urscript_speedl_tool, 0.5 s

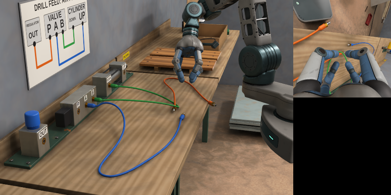R 145 476 1485, -11 80 -58, -78 -43 -44, 34, tips 0 -26 157, 26 0 157, 0 27 158, -26 0 157. Base. Camera 1445, 0 35 94, 100 1 0

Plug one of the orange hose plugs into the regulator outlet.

speedl(in_tool([0.009, -0.080, 0.017, 0.32, 0.26, -0.57]), a=5)
rq_move(202)
set_thumb([0.000, 0.000, 0.000])
set_index([0.000, 0.000, 0.000])
set_middle([0.000, 0.000, 0.000])
set_ring([0.000, 0.000, 0.000])
set_base([0.000, 0.000, 0.000])
